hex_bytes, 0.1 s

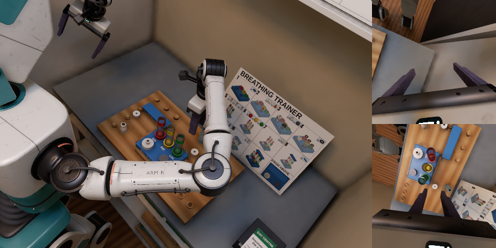R 151 793 613, -1 100 0, 57 0 82, 44. L -301 722 894, -43 89 15, -86 -45 22, 128. Base. Camera 993, 11 78 61, 99 -14 0

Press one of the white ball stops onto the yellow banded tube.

7C48168ED8027FD743A6F800800800800800800000800800800
